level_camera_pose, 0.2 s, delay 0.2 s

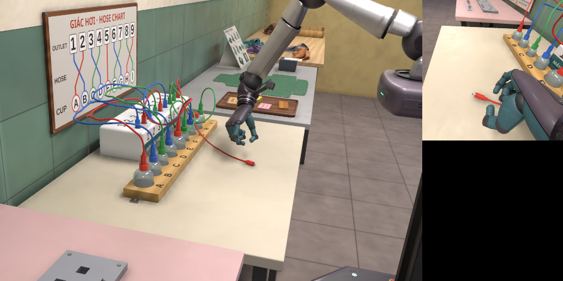R 152 512 1337, 32 89 -32, -72 1 -69, 14, tips 18 27 107, 17 68 108, 6 44 74, -10 40 67, -21 39 59. Base. Camera 566, 2 35 94, 100 -6 0
R538628584532589468428501431014t500500500i500500500m500500500r500500500l500500500 B500500500

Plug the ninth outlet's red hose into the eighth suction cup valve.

R539637576532589467428500431014
